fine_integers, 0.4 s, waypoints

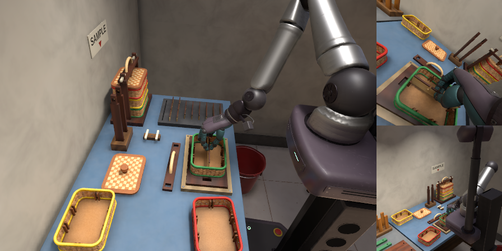R 364 -111 90, 3 4 -100, 99 10 4, 0, tips 15 40 124, 22 55 124, 5 54 124, -10 40 66, -21 39 60. Base. Camera 398 548 717, 6 -77 -63, -99 -13 6
36387,-11053,9021,-20993,-23288,-877,0,1523,4012,12385,2151,5481,12447,451,5442,12369,-957,4041,6640,-2084,3943,5979,0,0,0

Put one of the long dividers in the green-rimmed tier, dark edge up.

36339,-11014,6326,-20994,-23311,-894,0,1518,5185,11941,2105,4993,12265,431,4998,12168,-965,3974,6638,-2126,3906,6071,16,-72,2
